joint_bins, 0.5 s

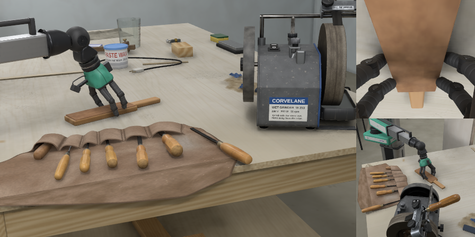R joints -65 148 148 0 -66 -90, 420 796 23, 17 38 -91, -91 42 0, 68, tips 18 -42 147, 18 42 147, -18 35 147, -18 -35 146. Torso joints 777. Camera 1333 -482 506, -45 83 -32, 89 46 -3

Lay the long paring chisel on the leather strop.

128 128 128 128 128 128 164 128 123 128 128 133 128 128 137 128 128 118 128 128
